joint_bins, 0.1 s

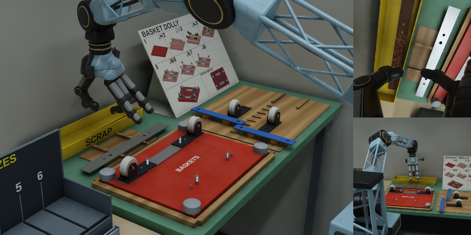R joints -19 60 -35 59 29 68 150, 937 46 104, 2 -4 -100, -95 -32 0, 37, tips 0 -31 158, 30 124 158, 0 29 160, -30 119 162. Torso joints 468. Base. Camera -117 961 695, 60 -69 -40, -76 -66 1

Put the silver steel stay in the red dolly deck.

128 128 128 128 128 128 128 62 128 128 128 128 128 128 128 128 128 128 127 129 128 128 128 128
